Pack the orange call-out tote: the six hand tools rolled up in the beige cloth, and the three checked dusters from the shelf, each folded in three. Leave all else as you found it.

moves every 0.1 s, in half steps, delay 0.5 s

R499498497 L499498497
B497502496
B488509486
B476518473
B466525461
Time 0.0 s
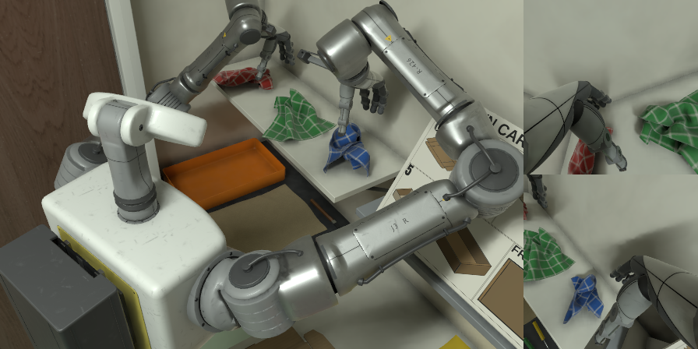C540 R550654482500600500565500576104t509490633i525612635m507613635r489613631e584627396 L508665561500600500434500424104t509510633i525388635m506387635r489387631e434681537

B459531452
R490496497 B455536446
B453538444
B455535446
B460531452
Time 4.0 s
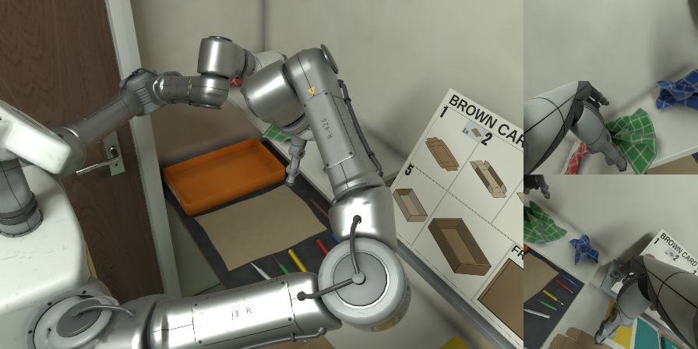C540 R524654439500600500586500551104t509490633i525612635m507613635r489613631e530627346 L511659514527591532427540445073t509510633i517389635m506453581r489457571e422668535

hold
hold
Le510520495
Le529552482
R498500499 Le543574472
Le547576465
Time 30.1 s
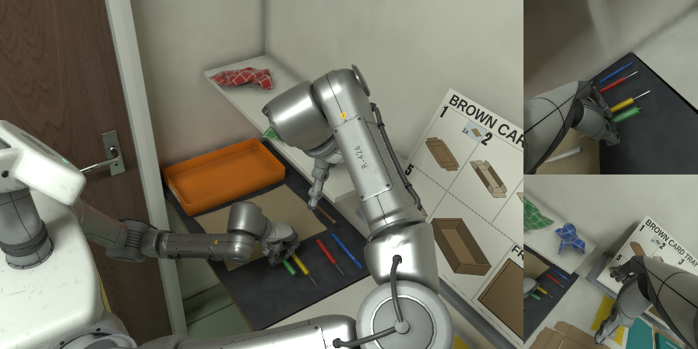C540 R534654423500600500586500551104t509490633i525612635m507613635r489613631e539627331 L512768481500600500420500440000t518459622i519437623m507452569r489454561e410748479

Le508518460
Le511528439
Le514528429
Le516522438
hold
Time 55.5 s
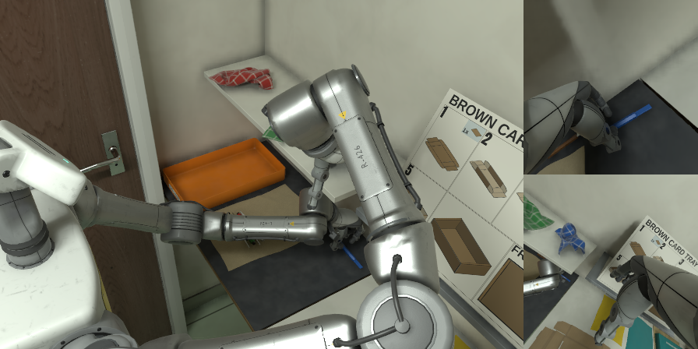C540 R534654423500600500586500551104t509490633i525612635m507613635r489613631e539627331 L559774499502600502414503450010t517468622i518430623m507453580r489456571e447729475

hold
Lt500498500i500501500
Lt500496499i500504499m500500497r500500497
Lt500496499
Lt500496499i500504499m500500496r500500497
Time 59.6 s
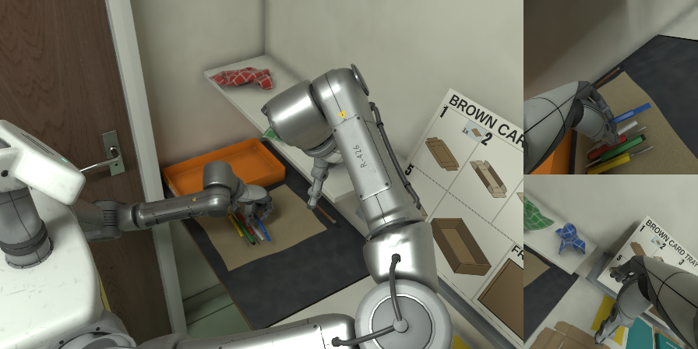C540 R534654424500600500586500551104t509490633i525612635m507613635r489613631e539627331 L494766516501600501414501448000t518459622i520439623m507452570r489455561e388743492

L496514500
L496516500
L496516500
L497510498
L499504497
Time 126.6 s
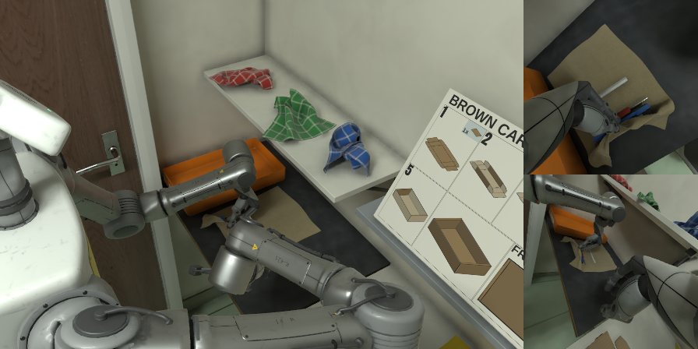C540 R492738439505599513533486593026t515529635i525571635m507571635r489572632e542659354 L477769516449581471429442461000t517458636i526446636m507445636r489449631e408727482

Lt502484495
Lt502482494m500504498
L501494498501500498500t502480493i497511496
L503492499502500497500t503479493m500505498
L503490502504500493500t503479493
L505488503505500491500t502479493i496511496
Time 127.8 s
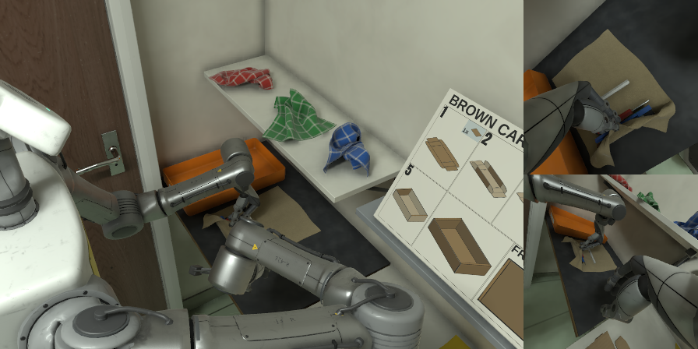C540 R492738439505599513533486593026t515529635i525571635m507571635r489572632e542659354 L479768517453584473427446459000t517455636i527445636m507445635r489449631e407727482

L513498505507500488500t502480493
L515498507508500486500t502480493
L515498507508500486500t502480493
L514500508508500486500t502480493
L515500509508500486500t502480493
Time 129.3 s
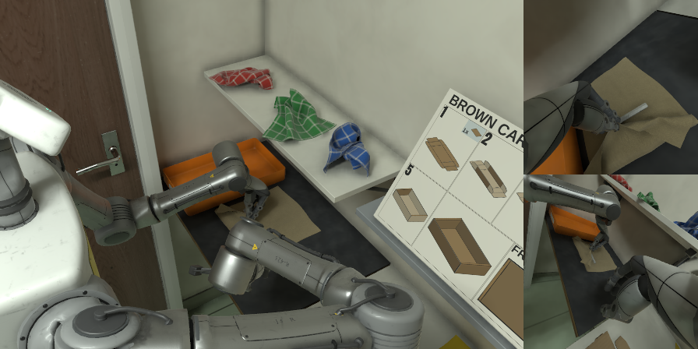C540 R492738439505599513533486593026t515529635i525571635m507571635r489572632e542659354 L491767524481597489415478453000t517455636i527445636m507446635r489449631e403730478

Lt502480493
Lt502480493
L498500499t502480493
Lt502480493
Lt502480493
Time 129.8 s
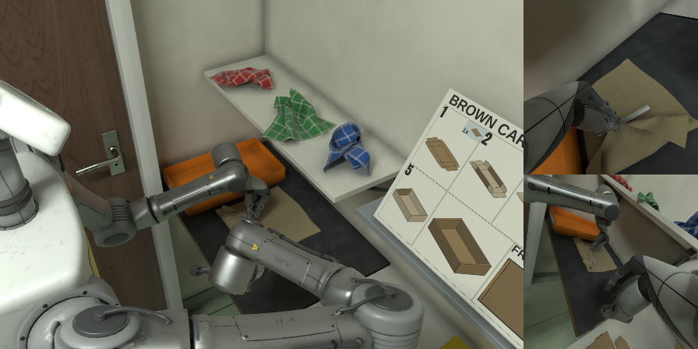C540 R492738439505599513533486593026t515529635i525571635m507571635r489572632e542659354 L491767524482598490415479452000t517455636i527445636m507446635r489449631e402730478

Lt502480493
Lt502480493
L498496496t502480493
L492498493499500502500t502480493
L487498490498500503500t502480493
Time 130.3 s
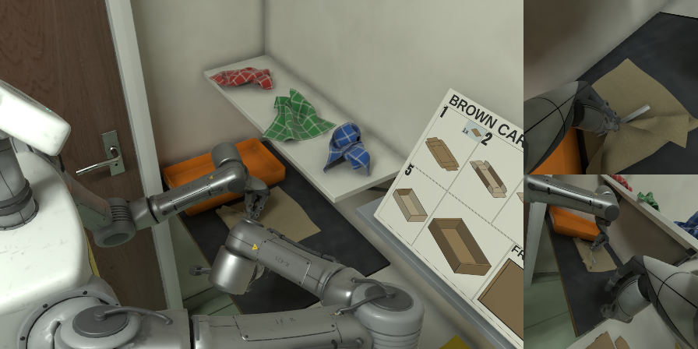C540 R492738439505599513533486593026t515529635i525571635m507571635r489572632e542659354 L491767524482598490415479452000t517455636i527445636m507446635r489449631e402730478

L483498490497500505500t502480493
L481498489497500505500t502480493
L486498489498500503500t502480493
L491498492498500503500t502480493
Lt502480493
Lt502480493
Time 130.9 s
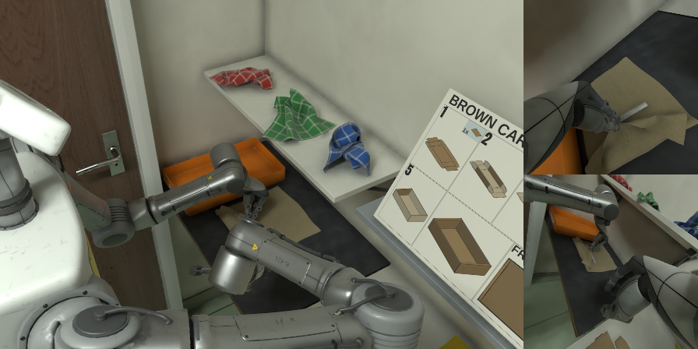C540 R492738439505599513533486593026t515529635i525571635m507571635r489572632e542659354 L489767523480597489415477452000t517455636i527445636m507446635r489449631e401731478

L499498497t502480493
Lt502480493
Lt502483495i497508497m500502499r500497501
L499496497499500502500t499502499i500490502m500487501r499487502
Lt496525499i500474501m500474501r500470502
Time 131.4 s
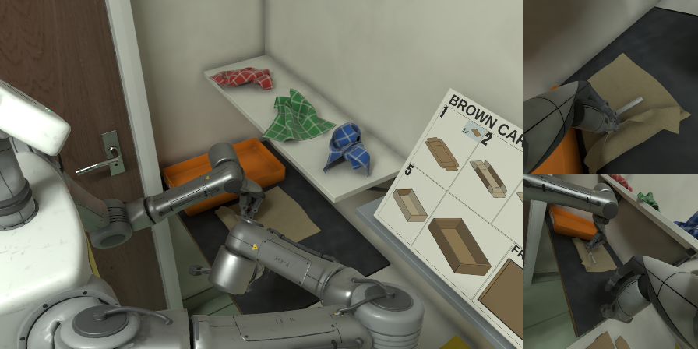C540 R492738439505599513533486593026t515529635i525571635m507571635r489572632e542659354 L486767521478597487416474452000t517455636i527445636m507446635r489449631e400731478

L499496497498500503500t495531499i500469500m500472500r500469500
L499496497499500506500t496527499i499475498
L502494497499500506500t498516498i498486498m500487499r500490498
L505494496497500505500r500493499
L506496494496500507500m500495500r500495499
L510494492495500509500
L513494489495500509500
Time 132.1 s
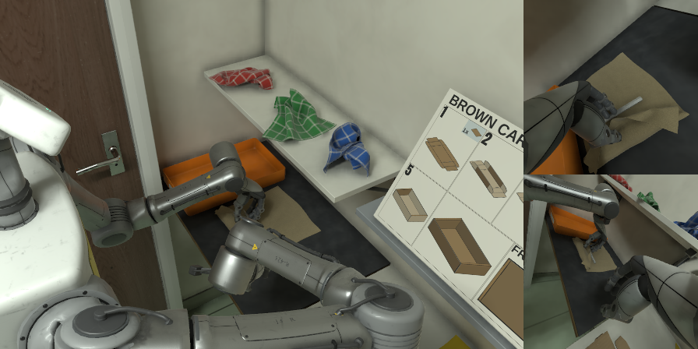C540 R492738439505599513533486593026t515529635i525571635m507571635r489572632e542659354 L486767521475596486417472453044t514478635i526418637m507419636r489418633e401731478

L516494489495500509500
L513494489496500507500
L509498493497500505500
L502504497
L499510497
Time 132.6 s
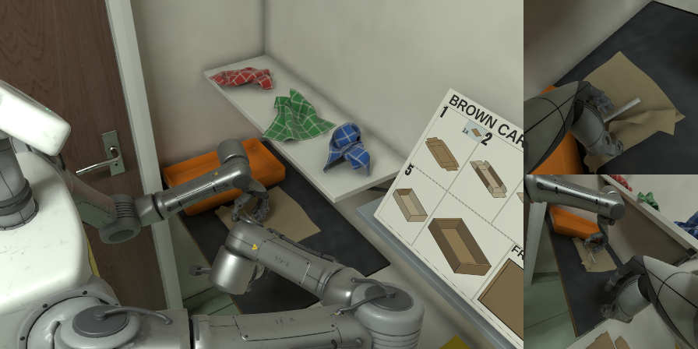C540 R492738439505599513533486593026t515529635i525571635m507571635r489572632e542659354 L488766520469593482419464454064t512489634i525409635m507409636r489409631e406729480

L497516498
L497516498
L499514497
L498510496
L496502495
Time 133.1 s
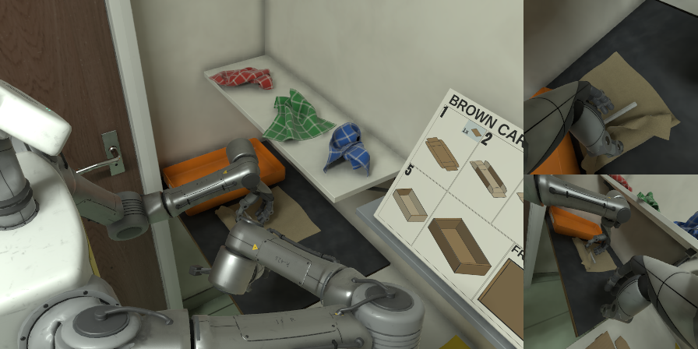C540 R492738439505599513533486593026t515529635i525571635m507571635r489572632e542659354 L490767518464591480421459455064t512489634i525409635m507409636r489409631e411727481

L492498493
L488498493
L486498492
L485498491
L484498488
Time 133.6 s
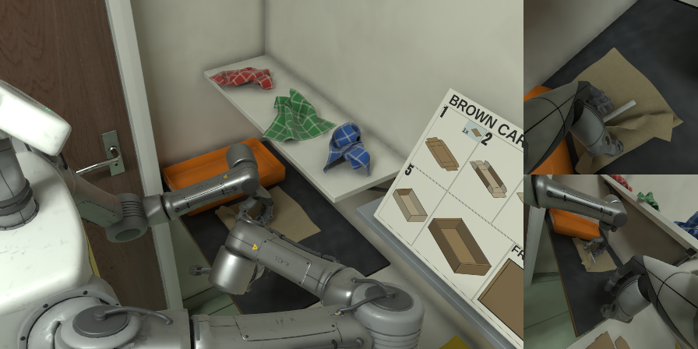C540 R492738439505599513533486593026t515529635i525571635m507571635r489572632e542659354 L490771518465591480421459455064t512489634i525409635m507409636r489409631e410728479

L482498487
L481498489
L485498491
L487498490
L489500491
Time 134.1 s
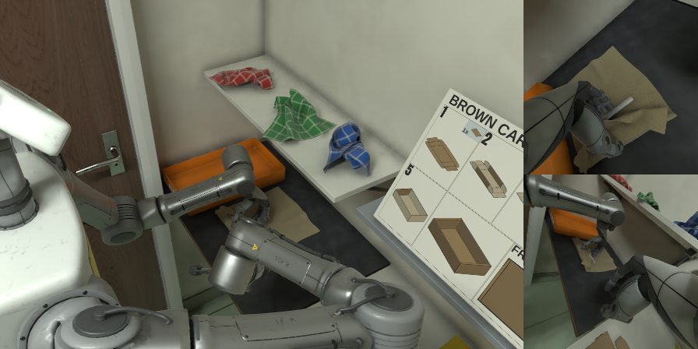C540 R492738439505599513533486593026t515529635i525571635m507571635r489572632e542659354 L486771516465591480420459455064t512489634i525409635m507409636r489409631e406729478

L491500495
L495498497
hold
hold
hold
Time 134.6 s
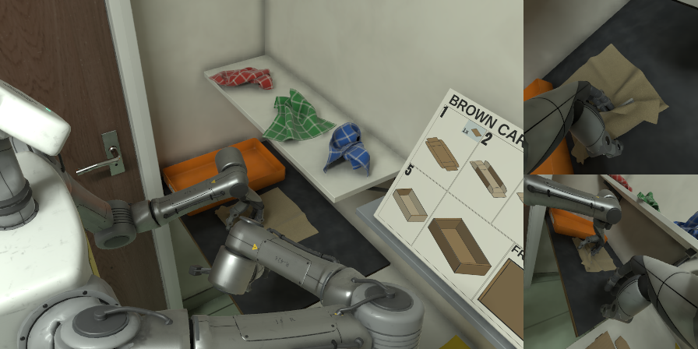C540 R492738439505599513533486593026t515529635i525571635m507571635r489572632e542659354 L483771514465591480420460455064t512489634i525409635m507409636r489409631e403731476

Li501501500
hold
Lm499500499
Li500501500
hold
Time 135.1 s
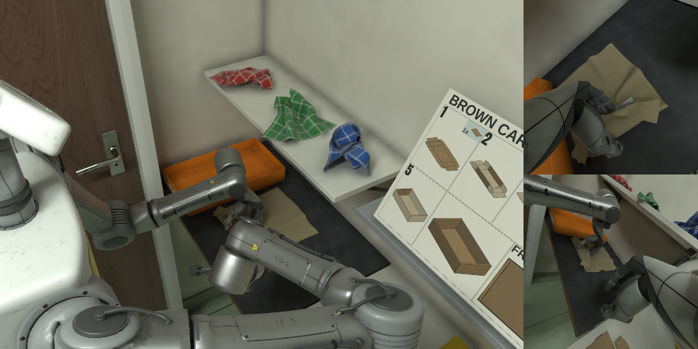C540 R492738439505599513533486593026t515529635i525571635m507571635r489572632e542659354 L482771514465591480420459455064t512489634i525409635m507409636r489409631e402731476

L499498497
hold
Lm501500500
Li499500500m501500501
hold
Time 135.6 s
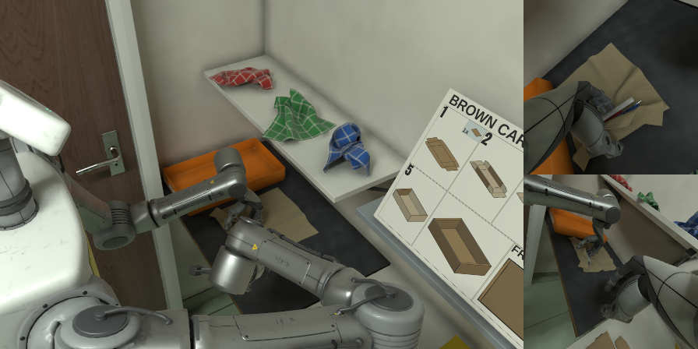C540 R492738439505599513533486593026t515529635i525571635m507571635r489572632e542659354 L482771514465591480421459455064t512489634i525409635m506409635r489409631e402731476

hold
hold
hold
hold
hold
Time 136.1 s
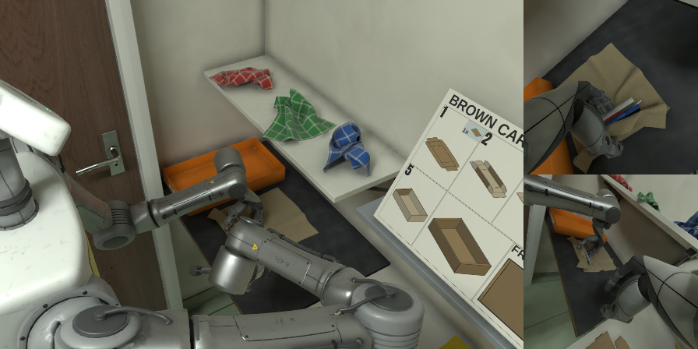C540 R492738439505599513533486593026t515529635i525571635m507571635r489572632e542659354 L482771514465591480421459455064t512489634i525409635m507409635r489409631e402731476

hold
hold
Li501500500
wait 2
L500488500501500498500t500498500i500502500m500502500r500502500
L501478503502500497500t501494500i500506500m500505500r500505500
L503472507502500497500t501491501i500509500m500508500r500508500
L503470507502500497500t502489501i500510500m500510500r500510500
L501472505503502495500t502490500i500510500m500511500r500511500
L496480507503502495500t500499500i499502500m500501500r500506500
L480486509504500493500t500494498i499505499m500503499r500505500
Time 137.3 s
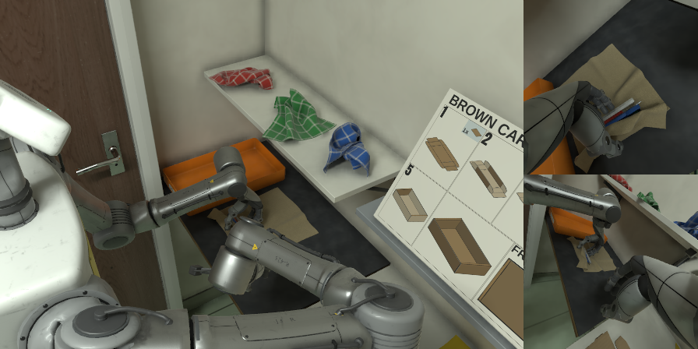C540 R492738439505599513533486593026t515529635i525571635m507571635r489572632e542659354 L482769514466592480420461455060t512487634i525411635m507411636r489411631e402731477

L465490512506500490500t500499500i500502500m500503500r500502500
L448492513507502488500t501497500i500503500m500505500
L434494516508502486500m499500500
L428494520508502486500t500492499i500504499m500502499
L428496520508502486500t500499500i500501500m500501500
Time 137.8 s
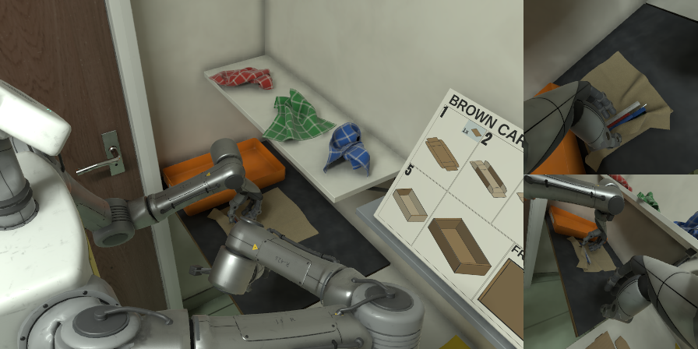C540 R492738439505599513533486593026t515529635i525571635m507571635r489572632e542659354 L482763517470594483418466454039t514477634i524422635m507421635r489423631e400731478

L436498518507502488500t500497500i500501500m500502500
L446498516505502487500t499503501i500499501
L460502513504502489500
L469508512504502493500i500499500
L478516510504502493500
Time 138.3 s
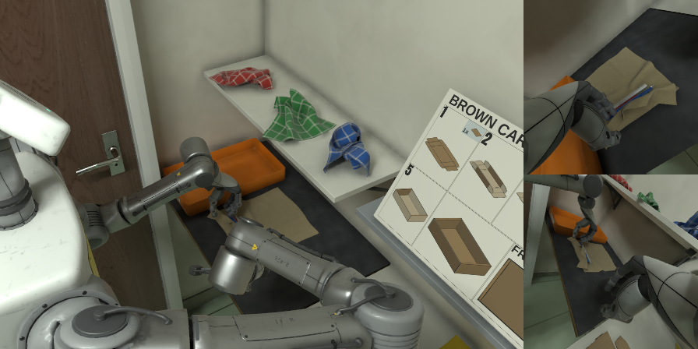C540 R492738439505599513533486593026t515529635i525571635m507571635r489572632e542659354 L467762522481598490414478454028t515471634i525427635m506425635r489425631e385733476

L481522508503502495500
L485522505503502495500
L488518504
L495508501
L498500499501500498500
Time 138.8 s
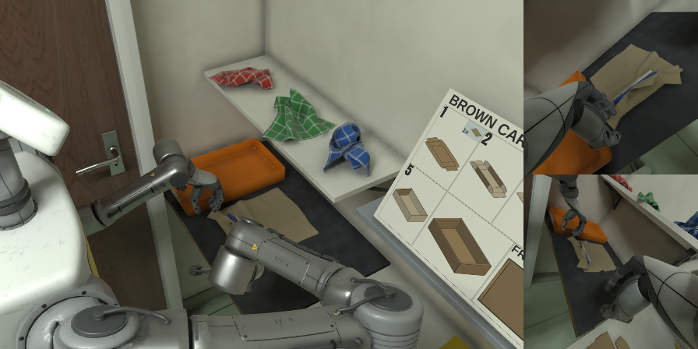C540 R492738439505599513533486593026t515529635i525571635m507571635r489572632e542659354 L456764527491599495411490455031t515473634i525426635m506426635r489425631e368733471

L499498497
hold
hold
R495500497501500503500
R483506494497504512500
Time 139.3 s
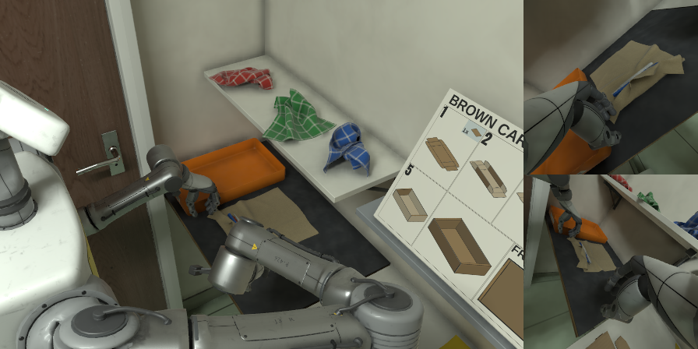C540 R492738439505599513533486593026t515529635i525571635m507571635r489572632e542659354 L454768528494600497411493456031t515473634i525426635m506426635r489425631e365734470

R468512490496508526500e498508499
R452514487495512536500e497512501
R435516484494516550500e497518498
R419512484490522564500e498520496
R406504486486530578500e496526495
R399490493482540589500e494532494
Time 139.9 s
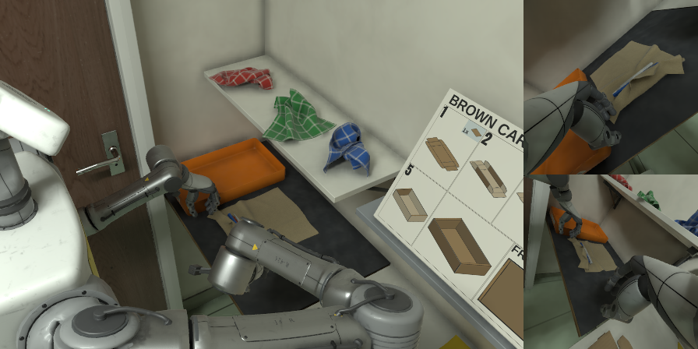C540 R489739439499599512536490593026t515529635i525571635m507571635r489572632e542660354 L454768528494600497411493456031t515473634i525426635m506426635r489425631e365734469

R398472502478548599500e492536493
R405454515475556608500e491538492
R419438533470566617500e489544491
R445424553465574624500e487546490
R478418568459582631500e484548488
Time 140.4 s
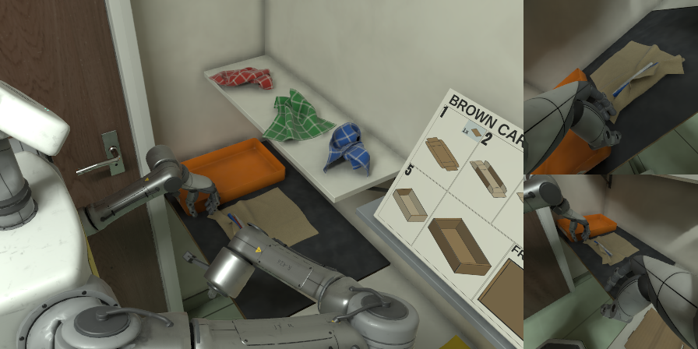C540 R467741436447584509551523582026t515529635i525571635m507571635r489572632e540667353 L454768528494600497411493456031t515473634i525426635m506426635r489425631e365734469

R513424580452588639500e482552487
R541440583445588642500e479556488
R560456583444586644500e475560492
R569464583449582647500e467562501
R578476588455582653500e459568515
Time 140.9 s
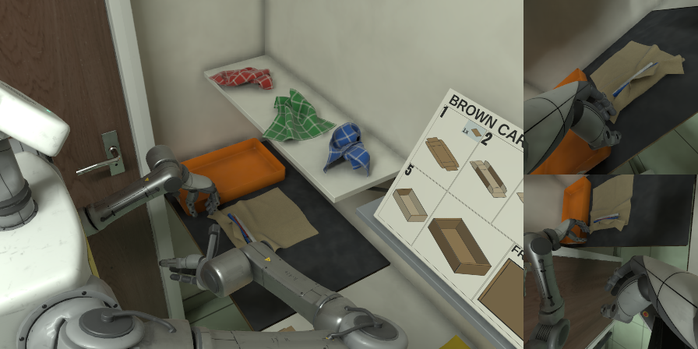C540 R445726445409516538533583544026t515529635i525571635m507571635r489572632e538677352 L454768528494600497411493456031t515473634i525426635m506426635r489425631e365734469

R583482592464584658500e454564533
R586504582467584653500e450556545
R580530564471584646500e449550546
R569556544473584638500e446546547
R549574523474582625500e447540545
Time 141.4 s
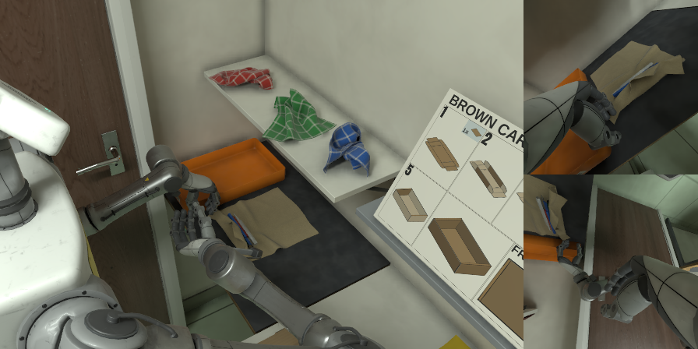C540 R462708472497473596424563515026t515529635i525571635m507571635r489572632e530692353 L454768528494600497411493456031t515473634i525426635m506426635r489425631e365734469

R530584504475582611500e448534544
R511586490476578598500e449528542
R495584481477574584500e451524538
R483576474478568571500e455518536
R476566469477562558500e462514533
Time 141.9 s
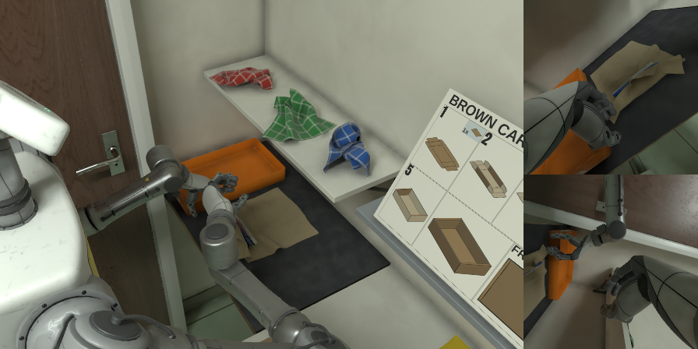C540 R485716489556540572434469569026t515529635i525571635m507571635r489572632e521702363 L454768528494600497411493456031t515473634i525426635m506426635r489425631e365734469

R475554468478554545500e466512529
R474540470480542533500e471508525
R478528475485532526500e477504519
R484518481490524517500e485502514
R489510487492514509500e491500511
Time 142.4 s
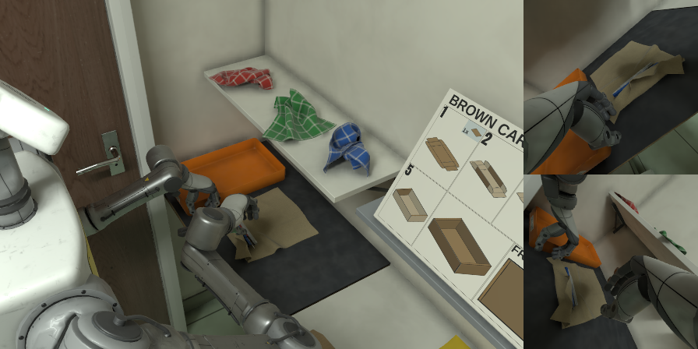C540 R486741486529593525528467590026t515529635i525571635m507571635r489572632e508709373 L454768528494600497411493456031t515473634i525426635m506426635r489425631e365734469

hold
hold
hold
R496510507499502502500t500498500i500503500m500503500r500503500 L499498497
R494522517495502504500
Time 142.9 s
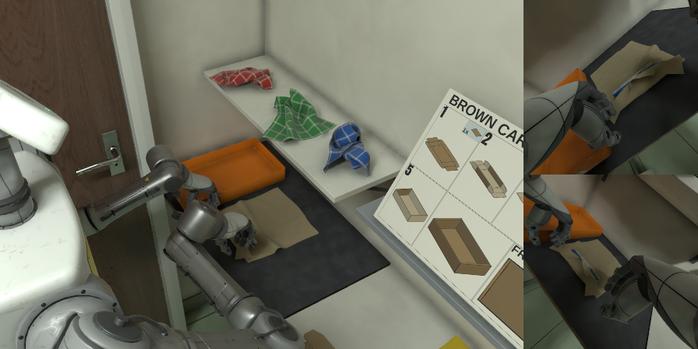C540 R479753478503600504565494576026t515529635i525571635m507571635r489572632e502712377 L454768528494600497411493456031t515473634i525426635m506426635r489425631e365734469

R492530525494504506500r500502500 L501500498499500502500
R492532528494504506500e484484535
R492536528494504506500e492472540 L502498497
R495534527494504506500e496468542 L502498497
R497532521495504504500e496470537 L502500497501500503500
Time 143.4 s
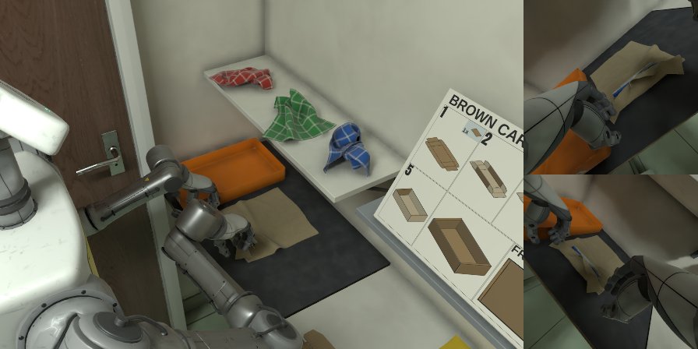C540 R478755479501600501567498574028t515528635i525573635m507573635r489574632e499712380 L454768528494600497411493456031t515473634i525426635m506426635r489425631e365734469

R496526514498502503500e499474529
R498522508e499482518 L499502497500500500500
R499518502e500488512 L499506497
R498518499e499490509 L500510496
R499516497e501490510 L500512496
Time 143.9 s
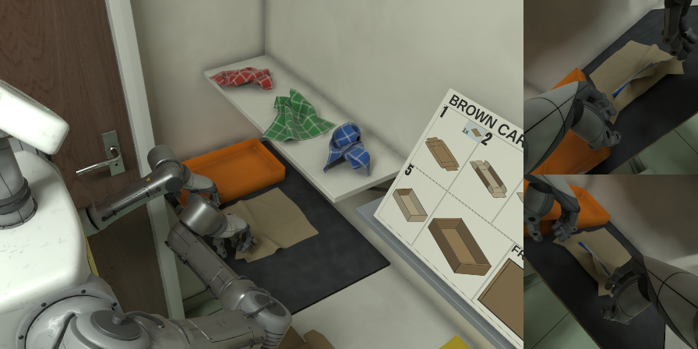C540 R477764486496600495569506572031t515527634i525574635m507574635r489575632e497707388 L454769528493600496411492456031t515473634i525426635m506426635r489425631e366734470

R499514497e501490510 L499514497
R500512500e499492509 L499514497
R498508499e498490511 L499512497
R499504497e501488510 L499508495
R498502496500500500500e504486509
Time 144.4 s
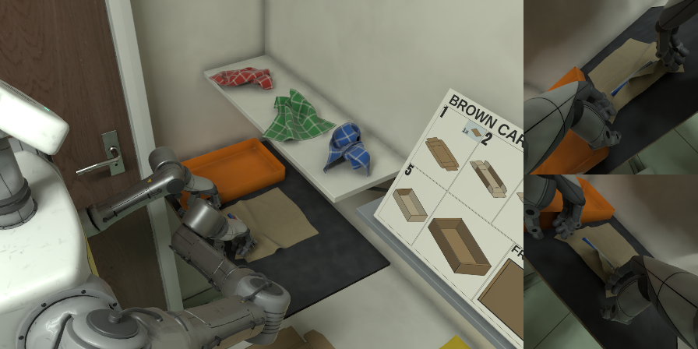C540 R476771489494600494570508571031t515527634i525574635m507574635r489575632e497702393 L454771528492600496411491456031t515473634i525426635m506426635r489425631e366734469

Re504488509 L498500496m500499500
R496498495 L495500497
R495498492 L493500496
R493498489 L491500492
R491498488 L487500490
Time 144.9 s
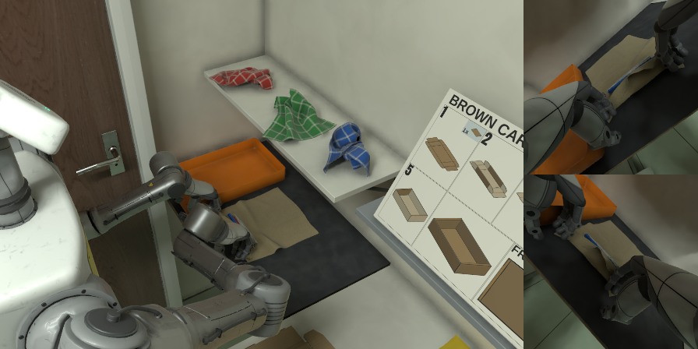C540 R476774489494600494570508571031t515527634i525574635m507574635r489575632e498699395 L454774528492600496411491456031t515473634i525426635m506426635r489425631e366735468

R489498487 L485500491m501500501
R490498485 L485500491
R491498483 L483500490m500501501
R490498482 L481500489
R487498483 L483500490
